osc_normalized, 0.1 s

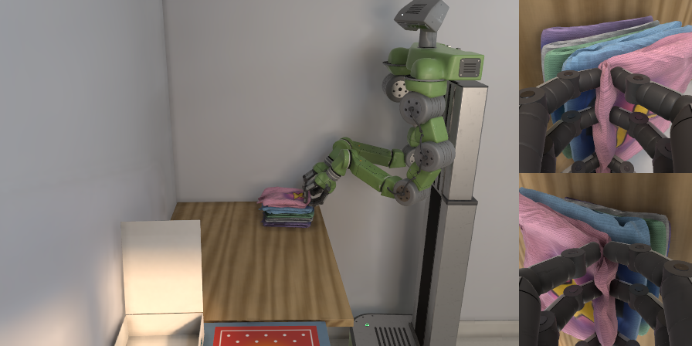R 444 -184 114, 62 7 -78, -79 0 -62, 0, tips 18 -9 144, 18 6 143, -18 9 144, -18 -9 144. L 443 -70 114, 62 -12 -78, 78 0 62, 2, tips 20 9 144, 18 -9 144, -18 -10 144, -18 9 144. Base. Camera 535 1842 910, 6 -94 -33, -100 -6 -1

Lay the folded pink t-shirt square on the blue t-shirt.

[-0.004, 0.004, 0.000, 0.000, 0.000, 0.000, 1.00, 0.000, 0.000, 0.000, 0.000, 0.000, 0.000, 0.000, 0.000, 0.000, 0.000, 0.000, 0.000, -0.004, 0.004, 0.000, 0.000, 0.000, 0.000, 1.00, 0.000, 0.000, 0.000, 0.000, 0.000, 0.000, 0.000, 0.000, 0.000, 0.000, 0.000, 0.000, 0.000, 0.000, 0.000]
